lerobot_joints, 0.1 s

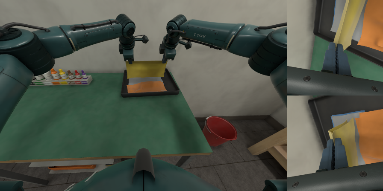R joints 109 19 -102 60 -91 69 -51, 684 -124 176, 52 3 -85, -85 -7 -52, 2. L joints 107 12 -98 60 81 -75 -36, 670 77 177, 52 4 -85, -85 -6 -52, 2. Torso joints 263. Base. Head 0 41. Camera 113 0 398, 75 0 -66, 0 -100 0
{"right_j1.pos": 108.6, "right_j2.pos": 18.6, "right_j3.pos": -102.5, "right_j4.pos": 60.5, "right_j5.pos": -91.5, "right_j6.pos": 68.6, "right_j7.pos": -50.7, "right_grip.pos": 2, "left_j1.pos": 106.9, "left_j2.pos": 12.5, "left_j3.pos": -97.9, "left_j4.pos": 60.4, "left_j5.pos": 81.3, "left_j6.pos": -75.0, "left_j7.pos": -36.4, "left_grip.pos": 2, "t1.pos": 262.8, "forward.pos": 0.0, "left.pos": 0.0, "turn_left.pos": 0.0, "pan.pos": 0.0, "tilt.pos": 41.4}

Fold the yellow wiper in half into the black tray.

{"right_j1.pos": 106.9, "right_j2.pos": 17.5, "right_j3.pos": -102.8, "right_j4.pos": 57.6, "right_j5.pos": -93.9, "right_j6.pos": 64.3, "right_j7.pos": -51.1, "right_grip.pos": 0, "left_j1.pos": 105.9, "left_j2.pos": 11.4, "left_j3.pos": -99.4, "left_j4.pos": 58.0, "left_j5.pos": 78.5, "left_j6.pos": -71.3, "left_j7.pos": -36.1, "left_grip.pos": 0, "t1.pos": 262.4, "forward.pos": -0.1, "left.pos": 0.2, "turn_left.pos": 0.0, "pan.pos": 0.1, "tilt.pos": 41.4}
